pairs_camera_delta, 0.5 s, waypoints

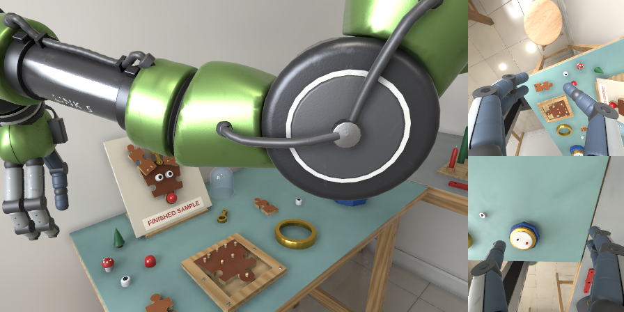R 343 -69 896, 3 93 36, 70 -28 66, 126, tips 0 -75 146, 12 74 147, -12 74 147. L -257 81 419, 4 94 34, -18 -33 93, 55, tips 0 37 145, 12 -35 147, -12 -35 147. Base. Camera 439, -4 -93 -36

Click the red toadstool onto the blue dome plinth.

R: position x=+1 y=+0 z=-3 | L: position x=+0 y=+0 z=-2 grip=+1 thumb thumb_x=+0 thumb_y=+0 thumb_z=+0 index index_x=+0 index_y=+0 index_z=+0 middle middle_x=+0 middle_y=+0 middle_z=+0 | base forward=+44 left=-22 turn_left=+0.0
